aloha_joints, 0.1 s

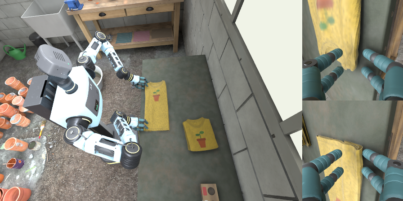R joints 86 31 -127 139 23 -94 -50, 361 -119 830, 65 -10 -75, -74 12 -66, 34, tips 18 -25 131, 19 25 131, -19 25 132, -19 -25 131. L joints 86 80 -127 140 10 -52 84, 409 238 830, 65 -10 -75, -74 11 -66, 33, tips 18 25 131, 19 -25 131, -19 -25 131, -19 25 131. Torso joints 668. Base. Camera 466 -496 1805, -2 51 -86, 98 -14 -11
[1.501, 1.396, -2.211, 2.448, 0.176, -0.909, 1.470, 0.30, 0.018, 0.025, 0.131, 0.019, -0.025, 0.131, -0.019, -0.025, 0.131, -0.019, 0.025, 0.131, 1.495, 0.542, -2.211, 2.426, 0.405, -1.646, -0.879, 0.30, 0.018, -0.025, 0.131, 0.019, 0.025, 0.131, -0.019, 0.025, 0.132, -0.019, -0.025, 0.131, 0.668, 0.000, 0.000, 0.000]

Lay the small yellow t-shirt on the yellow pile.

[1.549, 1.396, -2.192, 2.458, 0.347, -0.940, 1.368, 0.37, 0.018, 0.029, 0.131, 0.019, -0.028, 0.131, -0.019, -0.028, 0.131, -0.019, 0.030, 0.131, 1.520, 0.579, -2.166, 2.444, 0.502, -1.599, -0.925, 0.36, 0.018, -0.030, 0.131, 0.019, 0.029, 0.131, -0.019, 0.029, 0.132, -0.019, -0.029, 0.131, 0.668, 0.000, 0.000, 0.000]
